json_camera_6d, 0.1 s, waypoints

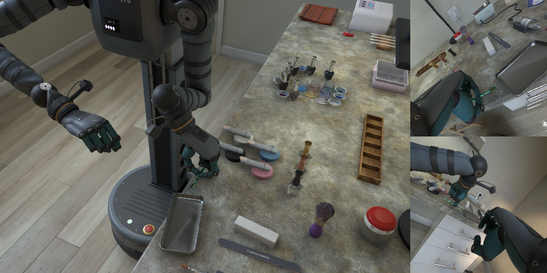R -226 42 824, 44 84 31, 71 -12 -70, 8, tips 17 31 106, 18 64 108, 6 44 74, -10 40 66, -21 39 59. L -11 101 846, -7 80 59, -94 -25 23, 0, tips 17 -38 106, 19 -53 108, 7 -45 63, -10 -43 56, -22 -42 51. Camera 639, 4 -76 -65
{"right": {"position": [-0.226, 0.042, 0.824], "rotation": [0.551, -0.528, 0.646, 0.707, -0.116, -0.698], "gripper": 0.008, "thumb": [0.017, 0.031, 0.106], "index": [0.018, 0.064, 0.108], "middle": [0.006, 0.044, 0.074], "ring": [-0.010, 0.040, 0.066], "little": [-0.021, 0.039, 0.059]}, "left": {"position": [-0.011, 0.101, 0.846], "rotation": [-0.333, 0.538, -0.775, -0.940, -0.252, 0.230], "gripper": 0.000, "thumb": [0.017, -0.038, 0.106], "index": [0.019, -0.053, 0.108], "middle": [0.007, -0.045, 0.063], "ring": [-0.010, -0.043, 0.056], "little": [-0.022, -0.042, 0.051]}}

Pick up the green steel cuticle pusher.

{"right": {"position": [-0.226, 0.042, 0.824], "rotation": [0.551, -0.528, 0.646, 0.707, -0.116, -0.697], "gripper": 0.008, "thumb": [0.017, 0.031, 0.106], "index": [0.017, 0.063, 0.108], "middle": [0.006, 0.043, 0.074], "ring": [-0.010, 0.040, 0.066], "little": [-0.021, 0.039, 0.059]}, "left": {"position": [-0.012, 0.108, 0.852], "rotation": [-0.336, 0.537, -0.773, -0.939, -0.251, 0.234], "gripper": 0.001, "thumb": [0.020, -0.058, 0.092], "index": [0.024, -0.033, 0.093], "middle": [0.007, -0.045, 0.063], "ring": [-0.010, -0.042, 0.056], "little": [-0.021, -0.040, 0.052]}}
